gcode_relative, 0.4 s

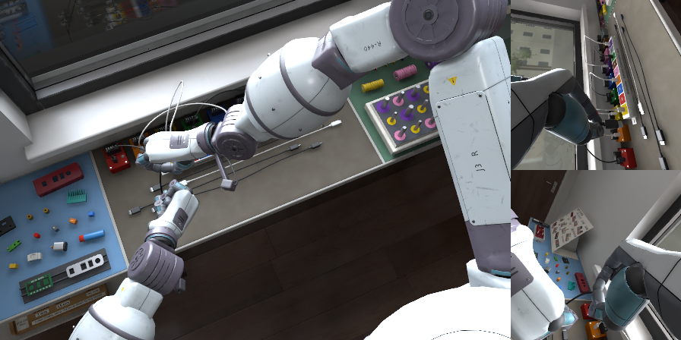R 612 191 269, 15 30 -94, 44 83 34, 0, tips 24 49 134, 28 65 136, 9 56 79. L 576 211 182, 70 27 -67, -42 91 -7, 0, tips 21 -49 154, 25 -68 156, 9 -54 88. Base. Camera 148 151 1299, 34 -14 -93, -39 -92 0

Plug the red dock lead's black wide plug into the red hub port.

T2 G91 G1 X0.0 Y0.0 Z0.0 A0.0 B0.0 C0.0 S4.1
T2 M100 (thumb) -0.1 12.3 1.2
T2 M100 (index) -1.5 -11.3 1.1
T2 M100 (middle) 0.0 -0.1 3.8
